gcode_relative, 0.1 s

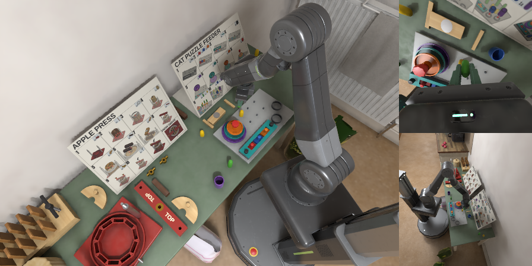R 496 52 105, 0 1 -100, 80 -60 0, 19. Base. Camera -38 448 1068, 43 -15 -89, -39 -92 -3

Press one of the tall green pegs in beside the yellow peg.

G91 G1 X-1.2 Y-12.9 Z-9.5 A-0.3 B0.0 C-0.5 S0.0
